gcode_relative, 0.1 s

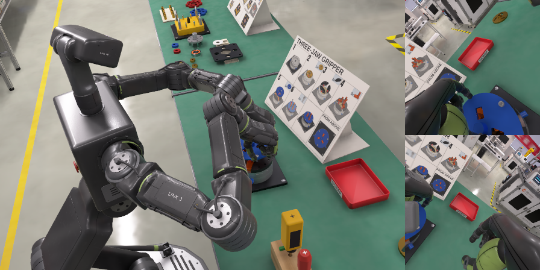R 389 -267 238, -1 1 -100, 96 -26 -1, 14, tips 15 26 124, 15 68 126, 6 43 74, -10 40 66, -22 39 60. L 477 -117 134, -9 6 -99, -84 54 10, 47, tips 15 -4 125, 16 -89 126, 6 -45 63, -11 -43 56, -22 -42 51. Base. Camera -41 -980 1003, 27 73 -63, 89 -44 -12

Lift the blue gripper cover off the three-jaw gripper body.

T1 G91 G1 X0.0 Y0.0 Z0.0 A0.0 B0.0 C0.0 S14.5
T2 G91 G1 X0.0 Y0.0 Z0.0 A0.0 B0.0 C0.0 S48.0
T2 M100 (thumb) 0.3 5.9 -0.1
T2 M100 (index) -0.5 -6.6 0.1
